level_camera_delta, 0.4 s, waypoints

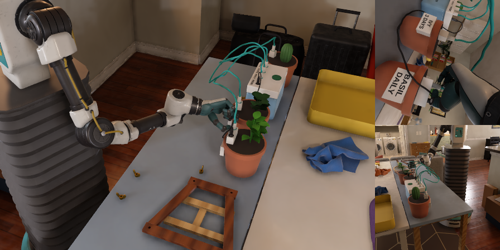R 184 874 1070, 72 36 -60, 67 -9 74, 12, tips 19 28 107, 18 65 108, 6 44 74, -10 40 66, -21 39 61. Base. Camera 1844, 1 63 77, 100 -2 0

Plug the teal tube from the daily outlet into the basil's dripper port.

R482484515500500500498t498502499i500499500m500500500r500501499l500500499 B500500500
